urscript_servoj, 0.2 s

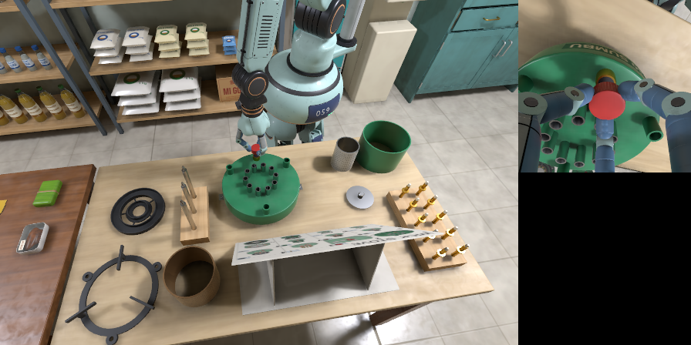R joints 67 32 134 26 14 -152, 134 -319 116, 3 2 -100, 50 86 3, 27, tips 0 -20 146, 20 11 147, -19 11 146. Torso joints 317. Base. Camera 654 -610 766, -52 30 -80, 52 86 -1
servoj([1.1696, 0.5561, 2.3358, 0.4470, 0.2500, -2.6478])
rq_move(207)
set_thumb([0.000, -0.020, 0.146])
set_index([0.020, 0.011, 0.147])
set_middle([-0.019, 0.011, 0.146])
set_torso([0.317])
set_base([0.000, 0.000, 0.0000])

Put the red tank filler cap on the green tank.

servoj([1.1651, 0.5758, 2.3363, 0.4760, 0.2271, -2.6726])
rq_move(234)
set_thumb([0.001, 0.000, 0.136])
set_index([-0.008, -0.005, 0.129])
set_middle([0.006, -0.002, 0.131])
